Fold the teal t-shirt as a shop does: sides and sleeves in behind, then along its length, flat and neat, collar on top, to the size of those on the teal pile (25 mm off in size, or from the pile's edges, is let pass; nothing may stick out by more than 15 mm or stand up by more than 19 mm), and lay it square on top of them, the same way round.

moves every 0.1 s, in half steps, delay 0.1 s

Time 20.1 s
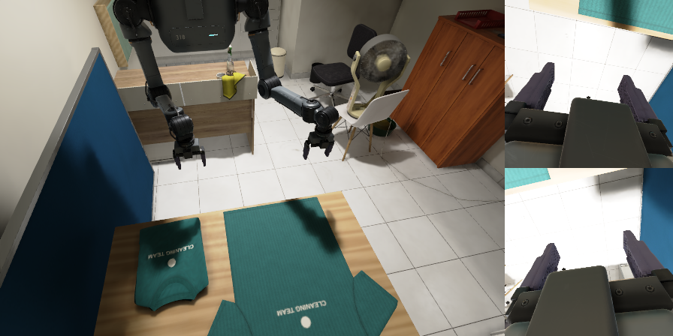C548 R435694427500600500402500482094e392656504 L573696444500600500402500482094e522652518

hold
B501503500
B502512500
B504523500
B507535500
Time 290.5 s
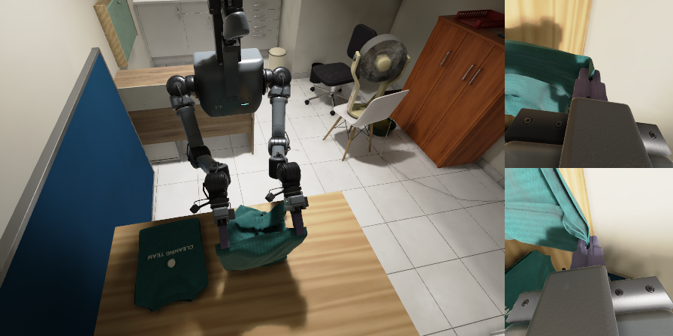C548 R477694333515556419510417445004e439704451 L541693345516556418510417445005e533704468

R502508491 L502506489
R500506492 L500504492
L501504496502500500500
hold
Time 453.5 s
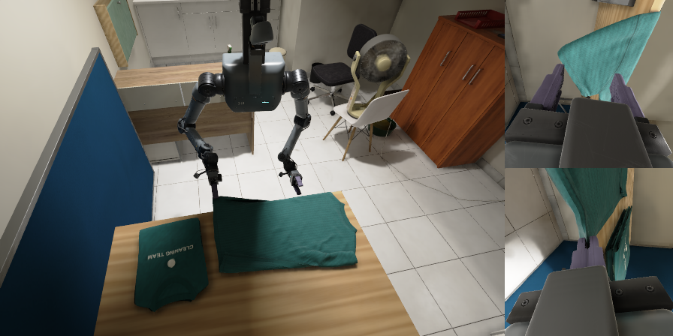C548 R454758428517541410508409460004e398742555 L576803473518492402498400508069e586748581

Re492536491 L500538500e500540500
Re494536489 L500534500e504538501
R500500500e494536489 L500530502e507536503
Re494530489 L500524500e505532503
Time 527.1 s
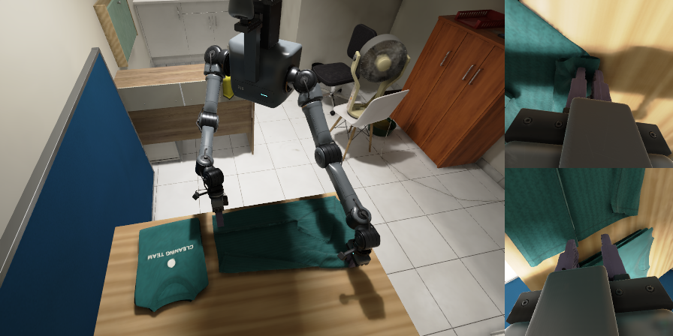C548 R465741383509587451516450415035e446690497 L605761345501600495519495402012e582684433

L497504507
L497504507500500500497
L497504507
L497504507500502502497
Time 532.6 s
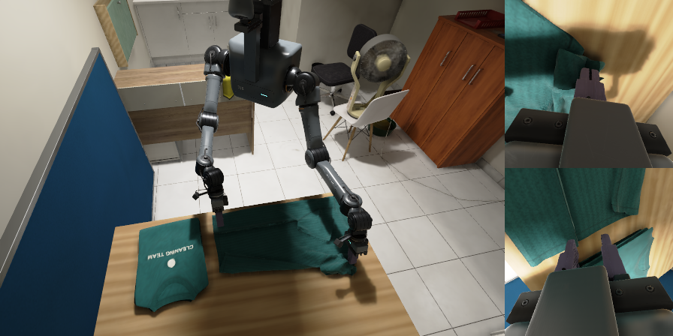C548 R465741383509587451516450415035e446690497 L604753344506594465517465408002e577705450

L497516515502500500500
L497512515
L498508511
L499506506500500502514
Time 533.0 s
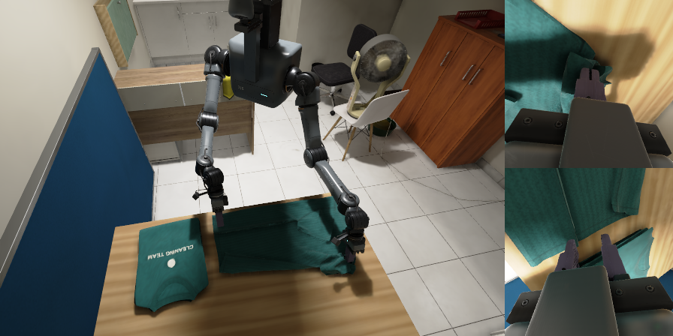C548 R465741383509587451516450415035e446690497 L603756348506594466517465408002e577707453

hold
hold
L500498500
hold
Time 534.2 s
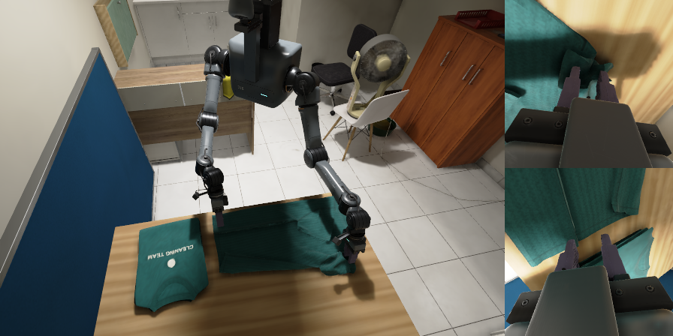C548 R465741383509587451516450415035e446690497 L603754348505595470517469407027e577706452

L495482495508500500500
L496482493509500502500
L496482491509500502500
L494484491509500502504
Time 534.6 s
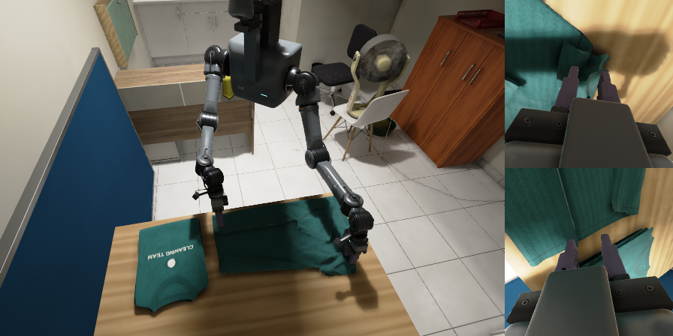C548 R465741383509587451516450415035e446690497 L602750347504597475518475405031e577703448

L494486489509500502500
L493486485511500502500
L491488484510500500500
L492490483506500501500
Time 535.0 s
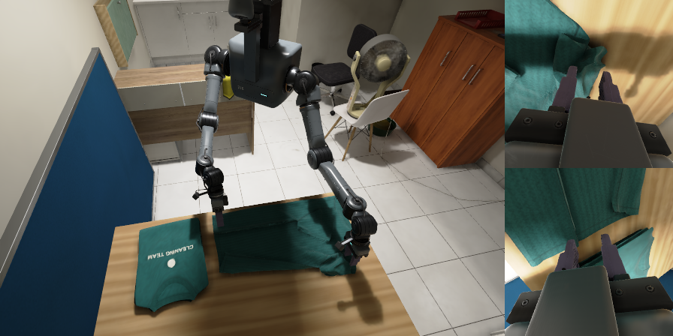C548 R465741383509587451516450415035e446690497 L601747344503598483518482403035e578697442

L494494489504500501500
L496496493504500501500
L497498496
hold
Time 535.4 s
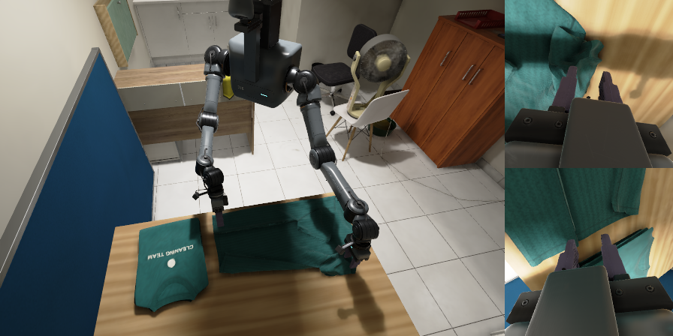C548 R465741383509587451516450415035e446690497 L600746341503599486518486403035e578692437

hold
hold
L502502498
L505506493
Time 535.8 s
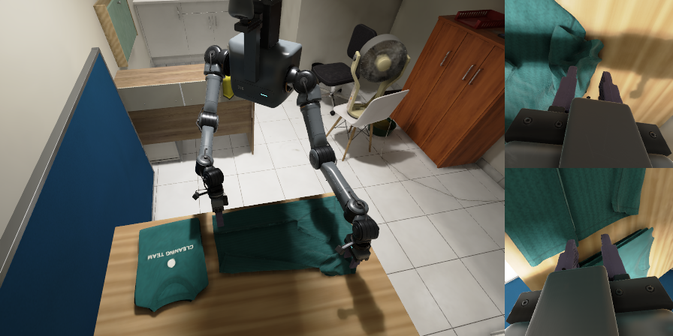C548 R465741383509587451516450415035e446690497 L599746341503599486518486403035e578692437

L510510490498500500500
L514512487
L513516485498500498500
L511518485498500498500
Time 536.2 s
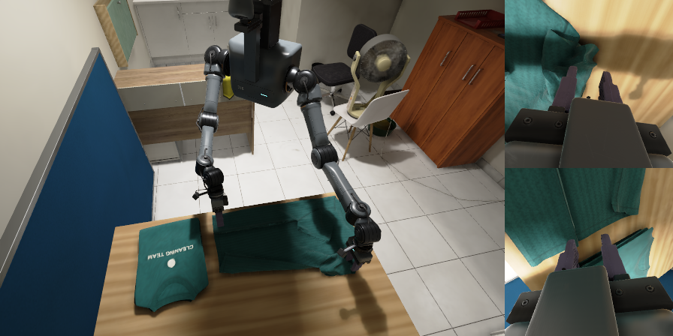C548 R465741383509587451516450415035e446690497 L602748339502599485518485403035e579689435

L510520490
L509522492498500500500
L505522495496500499500
L502522500
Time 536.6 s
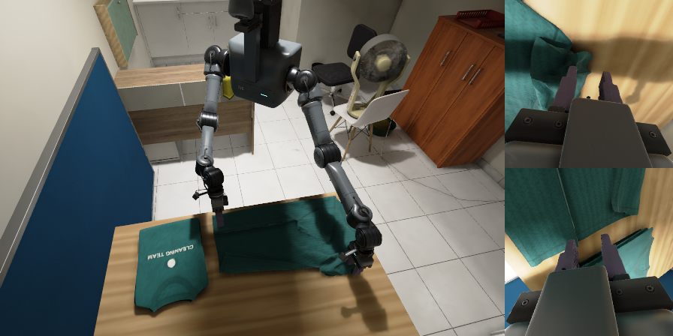C548 R465741383509587451516450415035e446690497 L604753337503599484518484403035e581684432

L500524500
L500524498
L502522498
L500522500
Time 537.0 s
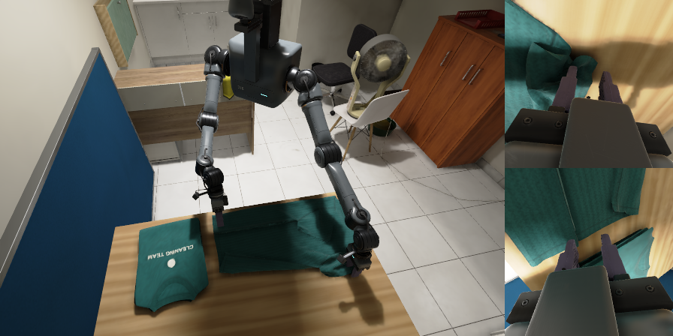C548 R465741383509587451516450415035e446690497 L604758336503598483518483403035e581682431

L498518502
L500510500500500500497
L500504502
L499502504500500500495
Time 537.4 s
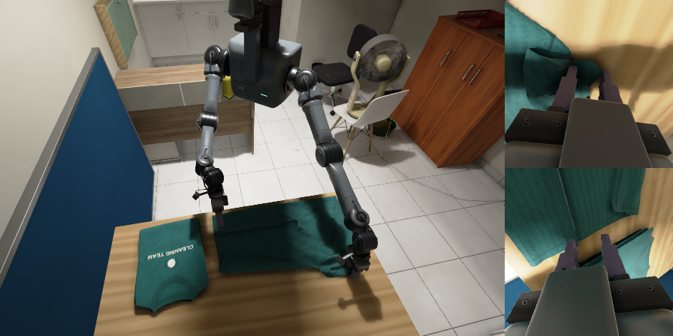C548 R465741383509587451516450415035e446690497 L604761337503598483518483403035e581679430

L499504506
L499502504500500500495
L499502504
L499502504500500500495
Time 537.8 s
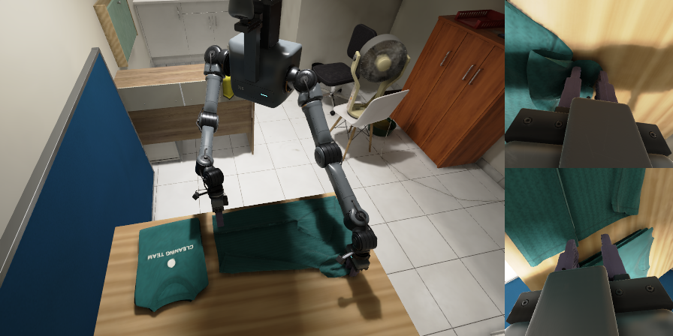C548 R465741383509587451516450415035e446690497 L604761337503598483518483403025e581682431

L499502504
L499502504500500500497
L499502504
L499502504500500500496
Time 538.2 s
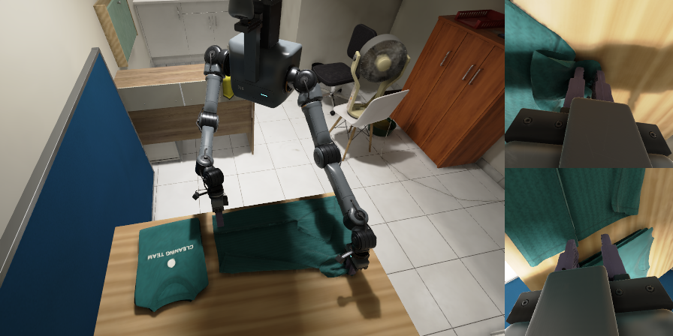C548 R465741383509587451516450415035e446690497 L604761338503598483518483403017e581685433

L499502504
L499500504500500500497
L497502505
L499502504500500500497
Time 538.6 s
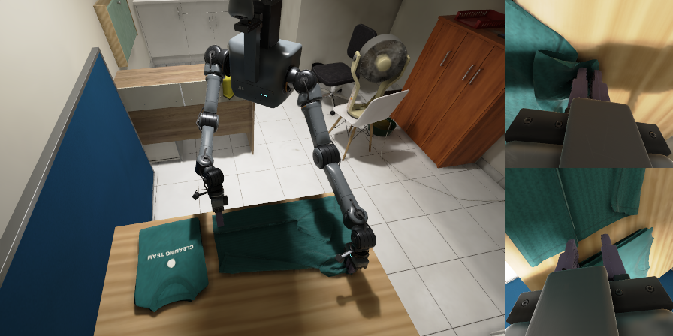C548 R465741383509587451516450415035e446690497 L603762339503598483518483403010e581687434

L499500504
L499500504500500500497
L499502504
L499502504
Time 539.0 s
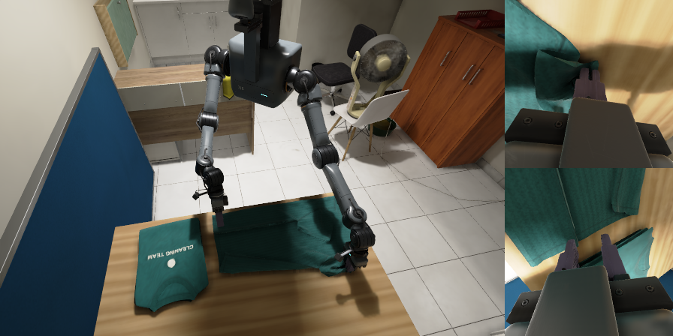C548 R465741383509587451516450415035e446690497 L603762340503598483518482403003e580689435

hold
L500502502
L500502502500500500505
hold
hold
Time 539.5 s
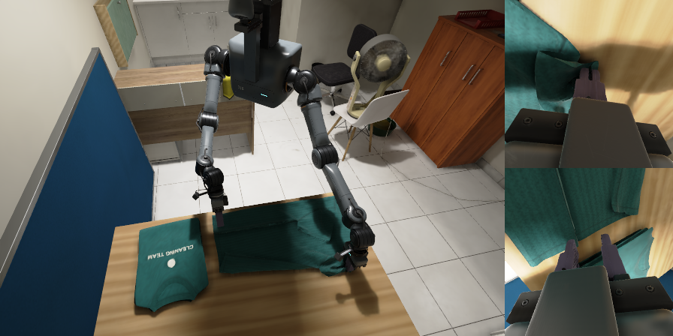C548 R465741383509587451516450415035e446690497 L603762340503598483518482403003e580690436

hold
hold
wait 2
L500498500
L500492498498500500500
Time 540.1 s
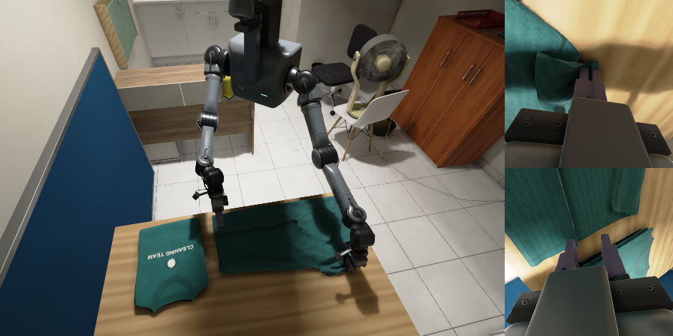C548 R465741383509587451516450415035e446690497 L603762341503598483518482403004e580690436

L499486494494500499500
L496480493494500499500
L496476493492500500500
L498472490489500498500
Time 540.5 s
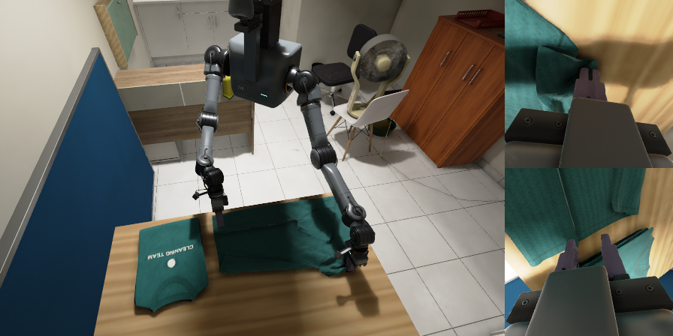C548 R465741383509587451516450415035e446690497 L602758339504598479518479404004e579692438

L498472490491500498500
L496474491489500498500
L498472488487500497500e501516516
L498474488487500497500e503516516
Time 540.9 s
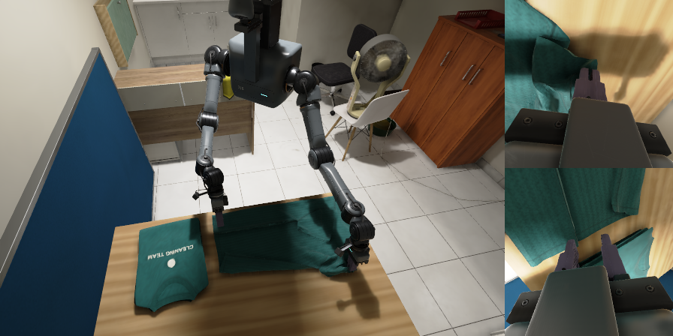C548 R465741383509587451516450415035e446690497 L602752337505596471518470406004e578696441

L498474488485500497500
L494474489485500499500
L494474489485500499500
L496474489485500497500
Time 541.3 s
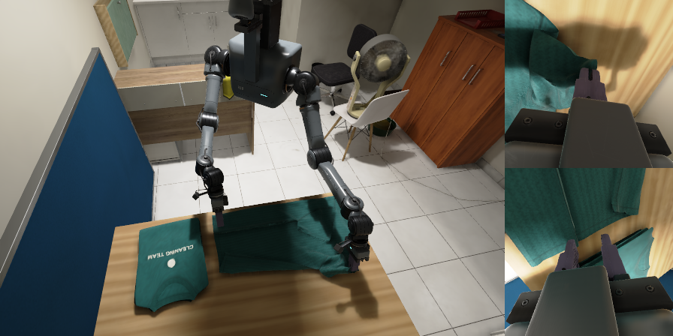C548 R465741383509587451516450415035e446690497 L601746335507592461517460410004e578699444

L496476489487500497500
L496478491489500498500
L498484492491500498500
L499492494
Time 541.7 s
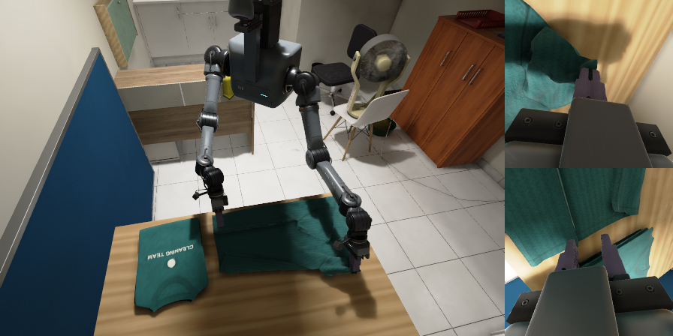C548 R465741383509587451516450415035e446690497 L600741332509588452516452414003e577702447

L500496498498500498500
L500498500498500500500
hold
hold
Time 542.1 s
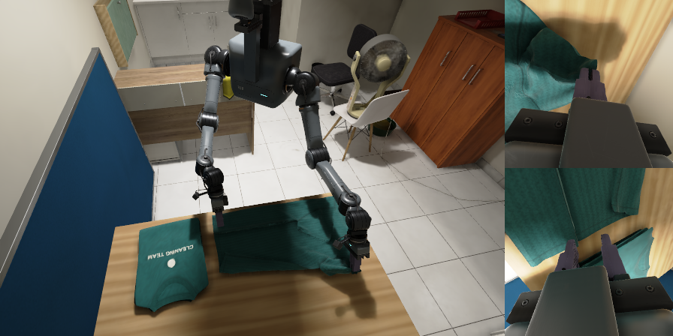C548 R465741383509587451516450415035e446690497 L600740332509587451516450415003e577702447

hold
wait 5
L499500496
L501500494496500499500
L500498488493500497500
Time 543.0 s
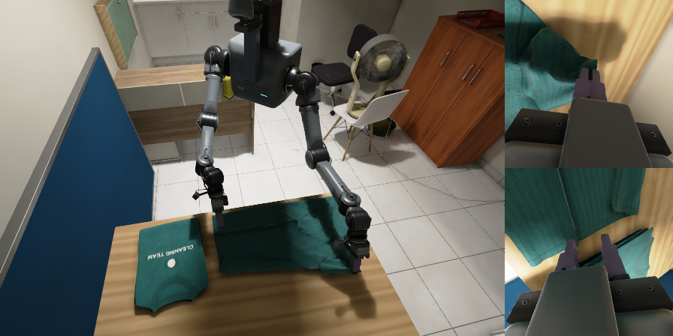C548 R465741383509587451516450415035e446690497 L600740332509586450516450415003e577702447

L499498484491500498500
L500496480487500498500
L500496478485500499500
L500498478487500497500
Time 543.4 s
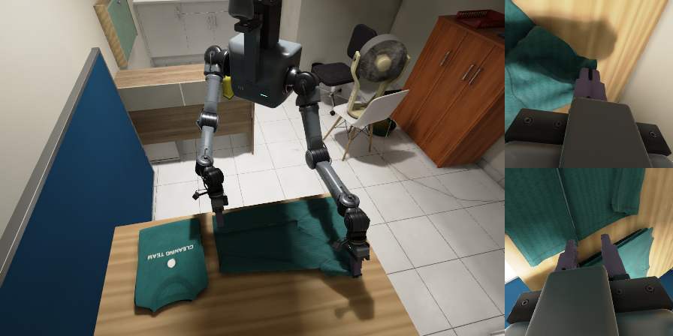C548 R465741383509587451516450415035e446690497 L600740328510582444515443419003e577702447

L500498478487500497500
L500498478485500497500
L500500478485500497500
L498502480487500498500
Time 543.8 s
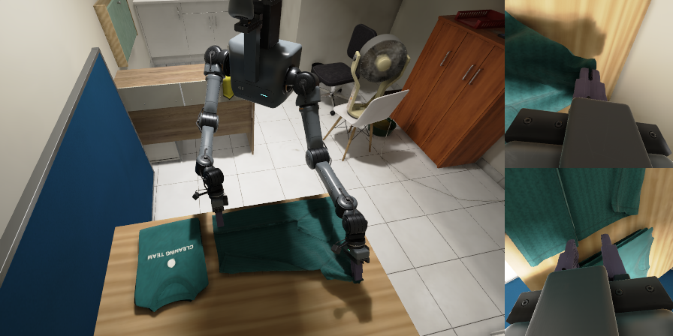C548 R465741383509587451516450415035e446690497 L599739323512576436514435426003e577702447

L500502478487500498500
L500506478487500497500
L500510480489500496500
L498512482489500498500
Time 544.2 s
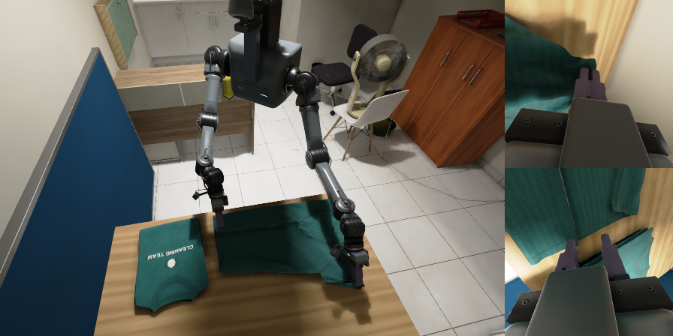C548 R465741383509587451516450415035e446690497 L599741318513569429512428432003e577702447

L499508484489500498500
L500506488
L501504494496500499500
hold
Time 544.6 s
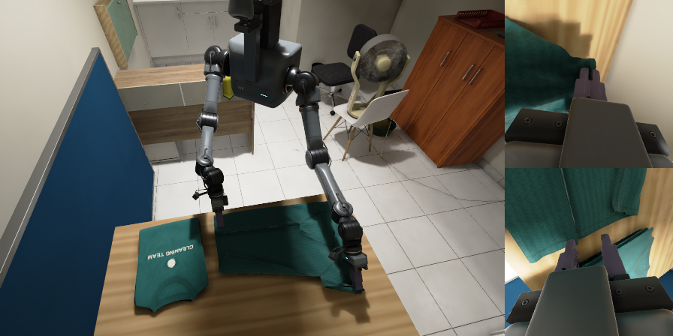C548 R465741383509587451516450415035e446690497 L599743315514565425512424436003e576701445

L500502500
hold
hold
L500498498
hold
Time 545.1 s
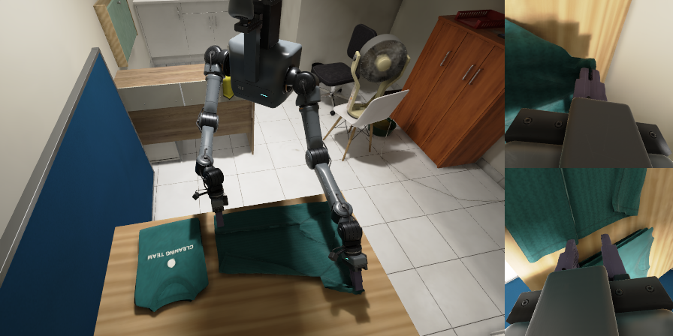C548 R465741383509587451516450415035e446690497 L599743315514564424511423437003e576701446

hold
hold
hold
L500500500
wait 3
L500494502
L499488506502500502500
L497482515e506508511
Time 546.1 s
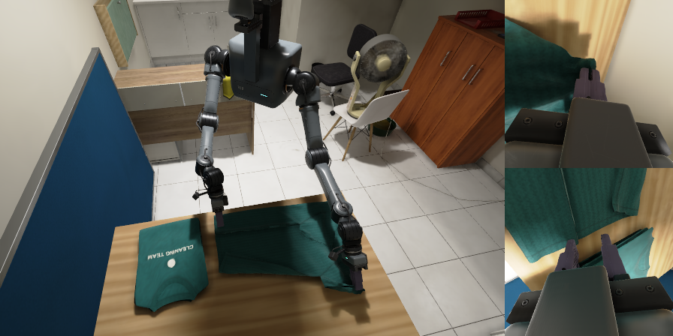C548 R465741383509587451516450415035e446690497 L599742315514564425511423437003e576701446

L496474519504500501500e508512517
L495468527506500501500
L492464532506500501500
L492464538506500501500
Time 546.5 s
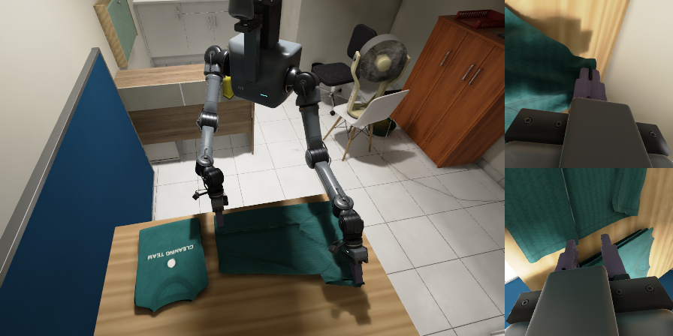C548 R465741383509587451516450415035e446690497 L598735320513567427512426434003e577704449

L492464542506500501500
L493466544507500503500
L491468547509500502500
L490470549511500502500
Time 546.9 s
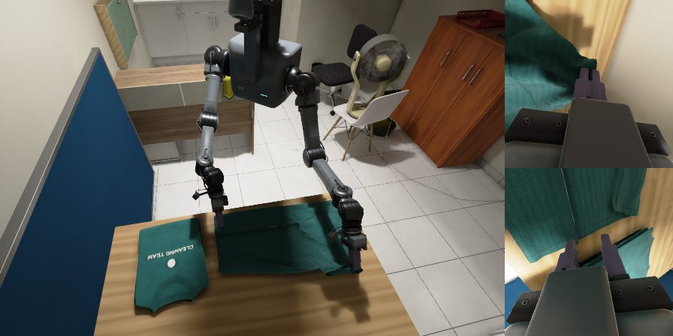C548 R465741383509587451516450415035e446690497 L596728330513571431513430430003e576709455

L488474551511500502500
L490478553509500502500
L491484555509500502500
L489492555511500502500
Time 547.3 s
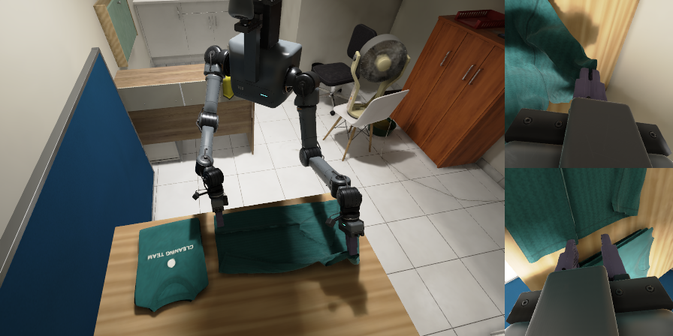C548 R465741383509587451516450415035e446690497 L594722342512576436514435426003e573712460

L488498553509500502500
L488500553506500501500
L489502555508500500500
L489504555508500500500
